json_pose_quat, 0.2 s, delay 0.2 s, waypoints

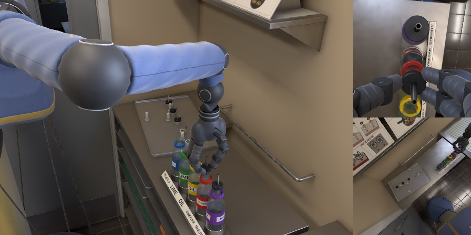R 595 -532 230, 0 0 -100, -100 -4 0, 23, tips 0 -24 176, 15 22 178, -15 22 178. Base. Camera 197 -1327 919, 30 81 -50, 94 -35 0
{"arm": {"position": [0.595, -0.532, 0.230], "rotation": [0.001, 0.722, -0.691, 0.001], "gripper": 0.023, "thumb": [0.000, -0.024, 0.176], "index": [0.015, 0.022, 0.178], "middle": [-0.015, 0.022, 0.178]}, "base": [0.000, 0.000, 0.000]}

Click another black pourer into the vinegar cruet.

{"arm": {"position": [0.595, -0.531, 0.219], "rotation": [0.001, 0.721, -0.693, 0.002], "gripper": 0.008, "thumb": [0.000, -0.001, 0.166], "index": [0.015, 0.004, 0.171], "middle": [-0.015, 0.004, 0.171]}}
